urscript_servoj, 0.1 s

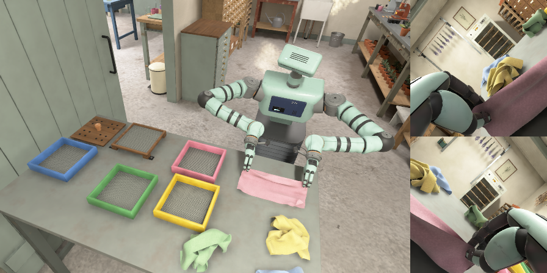R joints 98 62 -83 123 46 -94 127, 620 -122 64, 50 0 -87, 87 0 50, 0, tips 14 35 103, 18 47 104, 4 45 104. L joints 89 63 -73 123 44 -94 120, 620 134 64, 50 0 -86, -86 0 -50, 0, tips 13 -36 103, 17 -46 105, 3 -45 104. Torso joints 110. Base. Camera 1404 -91 858, -74 -22 -63, -32 94 4
servoj([1.7152, 1.0863, -1.4470, 2.1398, 0.7997, -1.6320, 2.2129]) # right
rq_move(255) # right
set_thumb([0.014, 0.035, 0.103]) # right
set_index([0.018, 0.047, 0.104]) # right
set_middle([0.004, 0.045, 0.104]) # right
servoj([1.5598, 1.1017, -1.2709, 2.1504, 0.7714, -1.6373, 2.0941]) # left
rq_move(255) # left
set_thumb([0.013, -0.036, 0.103]) # left
set_index([0.017, -0.046, 0.105]) # left
set_middle([0.003, -0.045, 0.104]) # left
set_torso([0.110])
set_base([0.000, 0.000, 0.0000])

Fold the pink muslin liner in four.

servoj([1.6531, 1.0766, -1.4662, 2.2072, 0.7249, -1.7235, 2.3009]) # right
set_thumb([0.014, 0.042, 0.100]) # right
set_index([0.017, 0.040, 0.102]) # right
set_middle([0.004, 0.043, 0.103]) # right
servoj([1.5076, 1.0966, -1.3050, 2.2190, 0.6922, -1.7087, 2.1800]) # left
set_thumb([0.014, -0.043, 0.100]) # left
set_index([0.017, -0.039, 0.102]) # left
set_middle([0.004, -0.044, 0.103]) # left
set_base([0.000, 0.000, 0.0001])
